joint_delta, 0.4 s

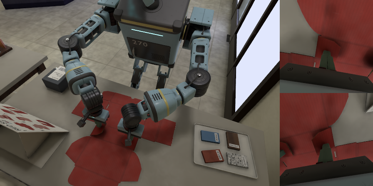R joints 110 16 -97 68 -93 80 -128, 594 -97 39, -1 -1 -100, 1 -100 1, 0. L joints 108 13 -97 64 -94 78 -128, 598 76 20, 0 -1 -100, 0 -100 1, 0. Torso joints 398. Base. Camera 937 205 778, -63 -18 -76, -32 95 4

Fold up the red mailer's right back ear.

R478483493473487479494500 L494495497489498495496505
